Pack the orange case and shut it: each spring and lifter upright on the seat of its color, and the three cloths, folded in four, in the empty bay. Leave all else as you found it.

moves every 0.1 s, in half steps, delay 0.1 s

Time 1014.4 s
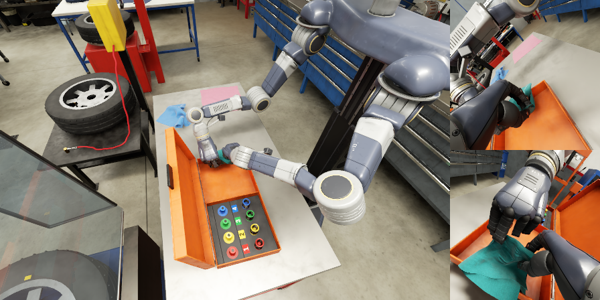C550 R491686380521598503525498403000t515536626i524551626m507551627r490543556l478541551e538640437 L510680379494599510525511404000t513457623i523442625m507442625r490457556l478458551e561600296

R510516467502500501500 L512526461504500501500
R510516467502500501500 L512526461504500501500
R509516466502500501500 L514526463504500501500e543540490
R507514468 L513526464e541538494
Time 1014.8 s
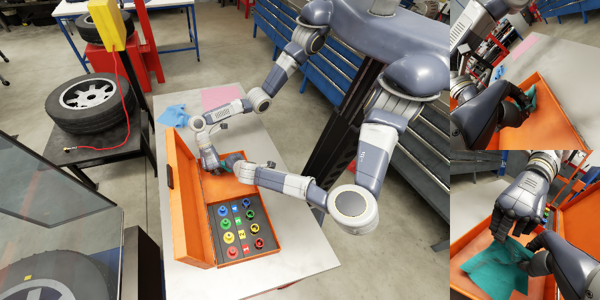C550 R493690373521598505525500403000t515536626i524551626m507551627r490543556l478541551e538639434 L512686371493599513525515404000t513457623i523442625m507442625r490457556l478458551e571607292

R508512473 L512524469502500501500e531530496
R507510478 L510522475503500500500e524522498
R505506484 L509518482
R503502490 L505512487500500500500
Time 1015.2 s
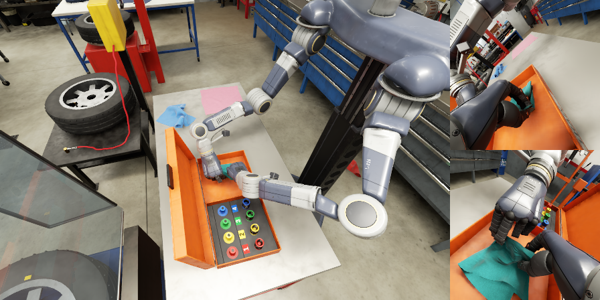C550 R494693367520598505525500403000t515536626i524551626m507551627r490543556l478541551e538638430 L514691364492598516525517405000t513457623i523442625m507442625r490457556l478458551e578614290

R501500496 L505506494
R500498500500500500500
hold
hold
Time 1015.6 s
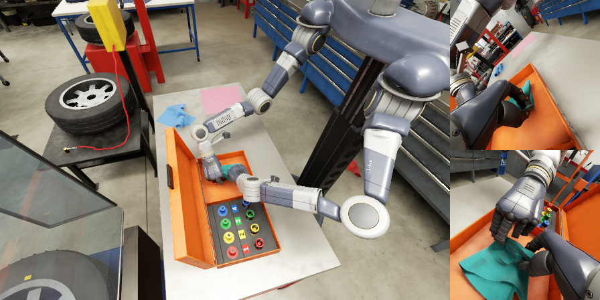C550 R495694365520598506525500403000t515536626i524551626m507551627r490543556l478541551e538637429 L514692363492598516525518405000t513457623i523442625m507442624r490457556l478458551e580615290

L502498501500500500500
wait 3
Lt505478490
Rt503528488i496485494m498487492r500500501l500500501 L503502502498500499500t505480491i499510496m499511495
Rt501515494i498495497m499496496r500499504l501499503 Lt505482493i499509497m499510496
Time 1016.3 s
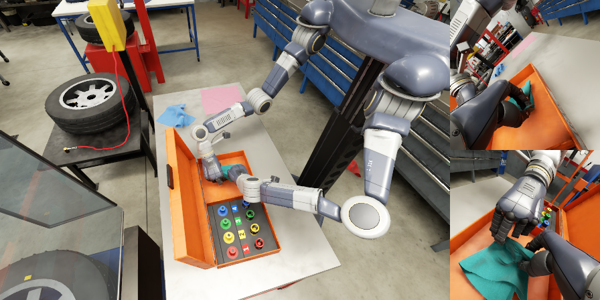C550 R495694365520598506525500403000t515536626i524551626m507551627r490543556l478541551e538637429 L514692363492598517524518405000t513457623i523442625m507442624r490457556l478458551e581615290

R499496504t499504498i500505500m499504498r500498508l501498507 Lt505483493
Rt499502499i499505500m499505499r500498505l500498505 Lt504484493i499508497m499509496
Rt499502499i499506499m499505500l500499503 L503500502498500499500t504485494i499507497m499509496
Rt499503499i499506498r500500502l500500502 Lt504486495m499508497
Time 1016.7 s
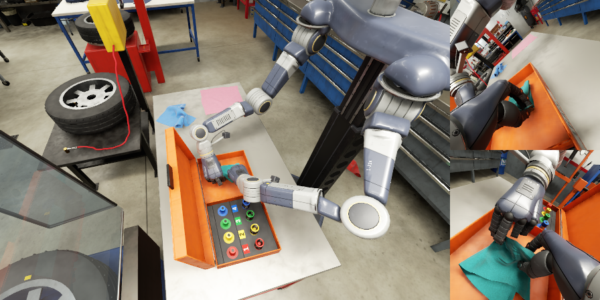C550 R494694365520598505525500403003t516536625i524554627m507555625r490541562l478539557e538637429 L514692363492598516525518405000t513458623i524443625m507442625r490457556l478458551e580615290

Ri499505497r500500502 Lt504487495i499506498
Rt499500499i500507497m500502500
Rt499498500r500500502l500500502 Lt503490497i499505499m499506498r500500502l501501501
Rt499495500i500506499m500504500 Lt503499499i499501499m499502499r500503503l501502503
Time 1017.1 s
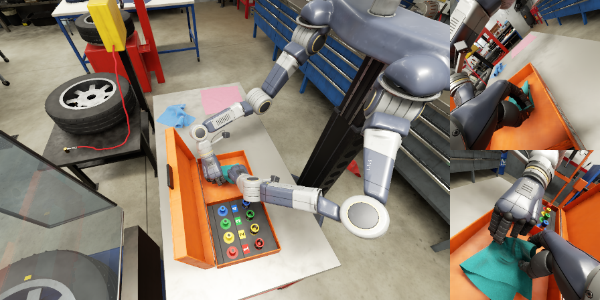C550 R494694365520598505525500403007t515538624i523562624m506558625r490541564l478539558e537637429 L515692363493598516525517405000t513458623i524443625m507442625r490457556l478458551e580615290

Rt500495500i500500501 Lt502507501i500497500m499498500r500502506l501503506
R503498502500502500500t500494500i500500502m500505500 L499500502t502507501i500498500m500499500r500502508l501502507
R503498500 Lt502512502i500494501m500493501l500501505
R503498500t500495500i500501501m500504500 L502498501t501507501i500497501m500496501r500500504
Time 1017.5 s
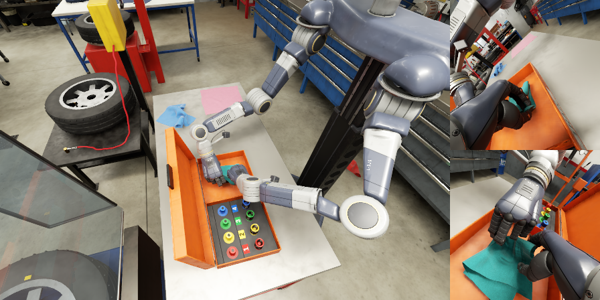C550 R494693365520598505524500403016t514532624i523564625m506562625r490541566l478539560e538637429 L514693363493598516525517405008t515464624i524440625m506441625r490460563l479461558e580615290

Ri500502500m500503500 Lt500507500i500495500m500494500l500500501
R504496498t501497500i500502500m500503500 Lt500501500i500499500m500499500
R506494489t501496500i500504500m500504500 L503492500t500504500i500495500m500495500
R508492481 L503488500t500501500i500498500m500498500
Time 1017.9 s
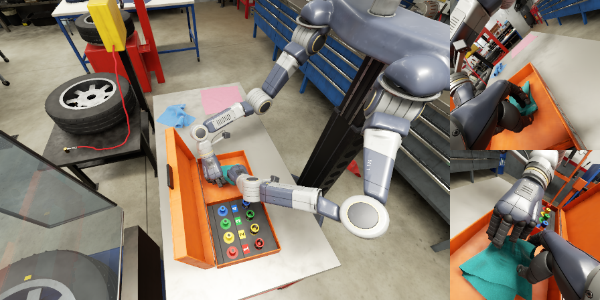C550 R495693364521598505524500403023t515528624i523566625m506566625r490541566l478539560e538637429 L514692362493598516525517405020t515471625i523436625m506436625r490460566l479461559e580615290

R508486473t500496500i500504500m500504500 L504480498t500505500i500494500m500495500
R509478469 L504474498498500499500t500501500i500499500m500499500
R508466471499500502500t500497500i500503500m500503500 L506462499494500498500t500505500i500495500m500495500
R504456478496500502500t500497500 L508454506491502498500t500501500i500499500m500499500
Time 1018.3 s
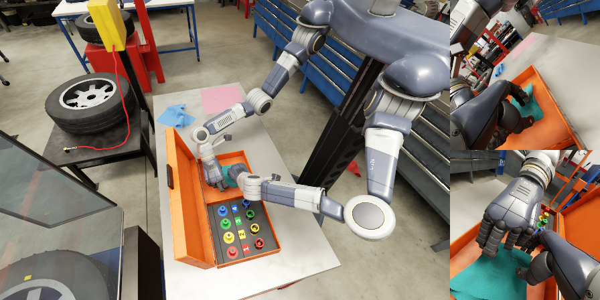C550 R496690358520598505524500403031t515524624i523570625m506570625r490541566l478539560e537635426 L515688361493599515525516404027t515474625i523432626m506432626r490460566l479461559e580612289

R501448493496500502500m500502500 L509448512491502498500t500504500i500496500m500496500
R498444509495500503500t500498500i500502500m500502500 L505448517490500497500t500502500i500499500m500499500
R496444518492500504500 L504448518490500497500t500504500i500497500m500497500
R497446520493500502500t500498500i500502500 L505450519490500497500t500502500i500499500m500499500
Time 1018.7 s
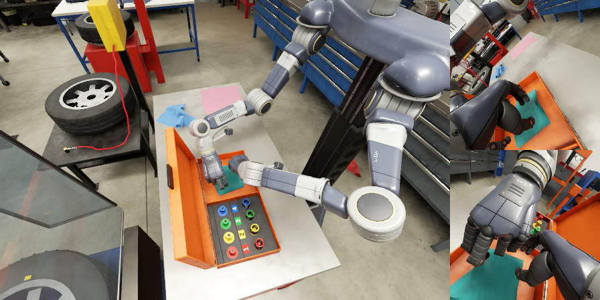C550 R496678357518598502525497403036t515521624i523573625m506573625r490541566l478539560e537635426 L516677363495600508524509403034t515478625i524429626m506429626r490460566l479461559e576599286

R496452518495500503500m500501500 L505456517490500497500t500502500i500498500m500498500
R497458513495500503500 L503462515491500498500
R499468512496500502500 L501470511493500499500t500502500i500498500m500498500
R498476509497500500500 L504478508496500499500i500499500
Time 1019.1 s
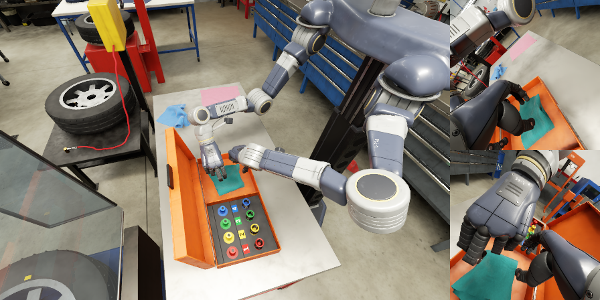C550 R494669359515599497525494403039t515520624i524574625m506574625r490541566l478539560e538637428 L517668366497600501524501403038t515480625i524427626m506427626r490460566l479461559e570586288

R501486506 L503486505t500501500
hold
hold
hold
hold
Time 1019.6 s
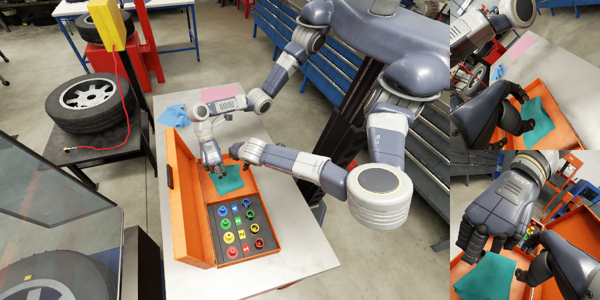C550 R494666360516599497525493403039t515520624i524574625m506574625r490541566l478539560e538637428 L517665367497600499524500403040t515481625i524426626m506425626r490460566l479461559e568582288

hold
R502498504 L500500503e500508500
Le500510500
R500500503
hold
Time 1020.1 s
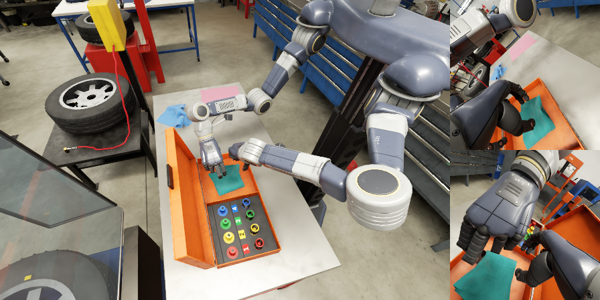C550 R494666360516599497525493403039t515520624i524574625m506574625r490541566l478539560e538637428 L517666367497600499524500403040t515481625i524426626m506425626r490460566l479461559e568583288

hold
hold
B499497500
B498490500
B496481500
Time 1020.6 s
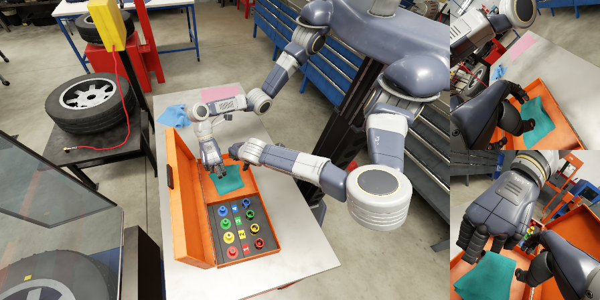C550 R494666361516599497525493403039t515520624i524574625m506574625r490541566l478539560e537637429 L517666367497600499524500403040t515481625i524426626m506425626r490460566l479461559e568583289

B494473500
R501498511 L501498511 B492466500
B490458500
B488452500
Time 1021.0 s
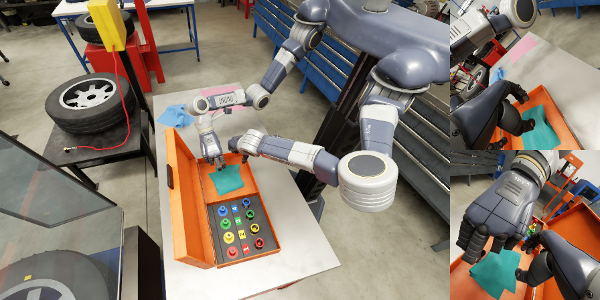C550 R494666372516599497525493403039t515520624i524574625m506574625r490541566l478539560e537637440 L516666378497600500524500403040t515481625i524426626m506425626r490460566l479461559e568583300

B487447500
B487442500
B486438500
B485435500
